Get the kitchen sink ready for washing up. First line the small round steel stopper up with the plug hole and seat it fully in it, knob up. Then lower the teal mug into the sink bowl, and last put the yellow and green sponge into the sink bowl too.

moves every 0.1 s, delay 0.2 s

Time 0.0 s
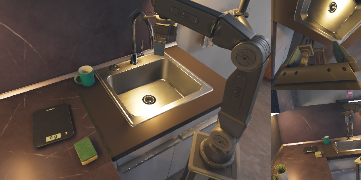C542 R528602420500600500536500593094

hold
R498502503
R495506507
R490512513501501501500
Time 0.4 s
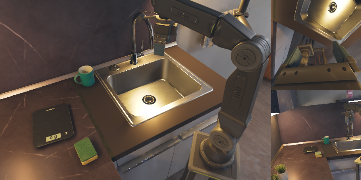C542 R528602420500600500536500593094

R485518520501501501460
R479523527503502503460
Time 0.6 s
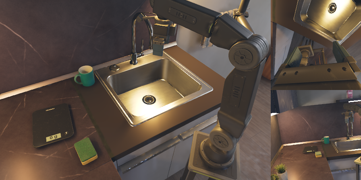C542 R526603422500600500536500593094

R475527533505504505460
R473529536507506507468
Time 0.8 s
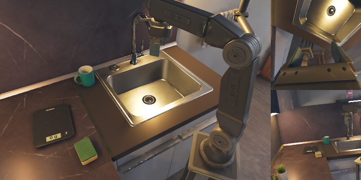C542 R523607427499600501537499593080

R473530537508508509500
R472530537509508510500
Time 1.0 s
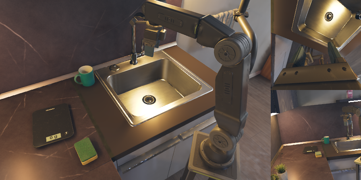C542 R517613435495600506540497592062

R472530537509508510500
R472530537509508510500
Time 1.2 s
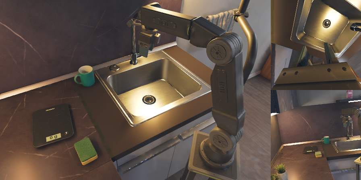C542 R512620442489599512546494589045

R472530537508508511500
R472529537508508511500
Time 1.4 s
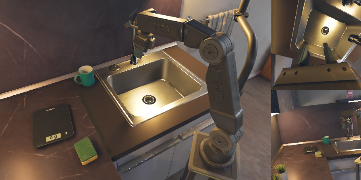C542 R506626450483597519551492586044

R472529537508508511500
R472529537508508511500
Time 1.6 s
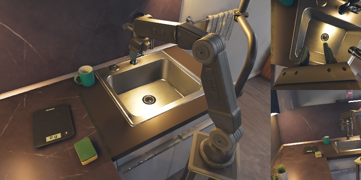C542 R500633458477594525557492582044

R473529537508508512500
R473529537508507512500
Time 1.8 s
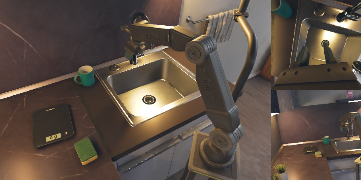C542 R494639466472590532562492578044

R472529537508507512500
R472529537507507512500
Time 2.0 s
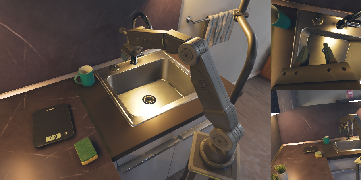C542 R488645474466586539567493574044

R472528537507506512500
R474527535506505510500
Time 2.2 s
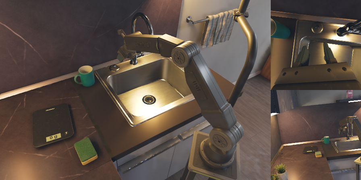C542 R484650480463582544570494571044

R476526532504504508500
R479523528503503506500
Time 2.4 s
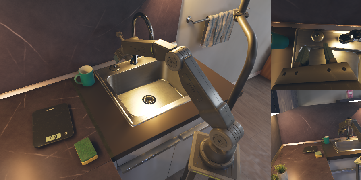C542 R477658490457575550574497567044

R482519524502502504500
R487513517
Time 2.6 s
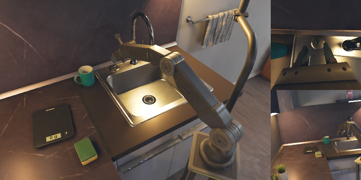C542 R472663496455572553576499565044

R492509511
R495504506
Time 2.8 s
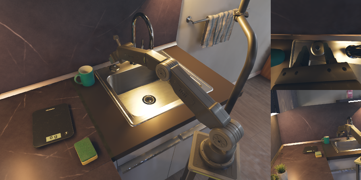C542 R469667501454570555577500564044

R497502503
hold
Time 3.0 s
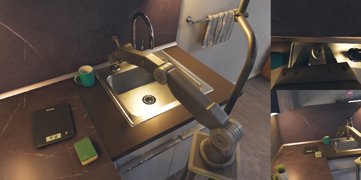C542 R467668503454570555577500564044

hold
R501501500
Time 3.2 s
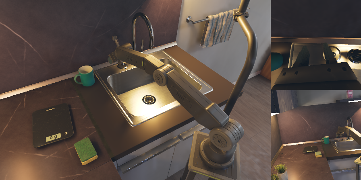C542 R467669503454570555577500564044

R504503503500501500500
R508506507499502499500
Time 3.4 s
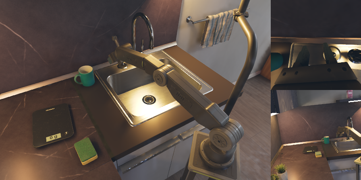C542 R467669503454570555577500564044

R510509508498502498500
R510512508
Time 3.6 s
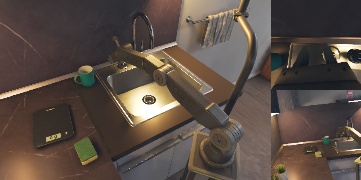C542 R468670504455570555577500563044

R506513506499501499500
R503512503
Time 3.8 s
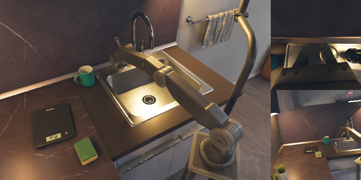C542 R470672506456572555578500562044

R501510500
R501511499500500500460
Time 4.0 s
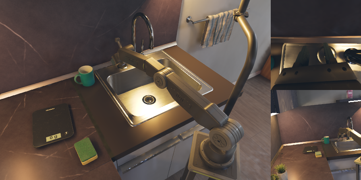C542 R471674507457572555578500562044

R501512499499500500460
R501513499498500500460
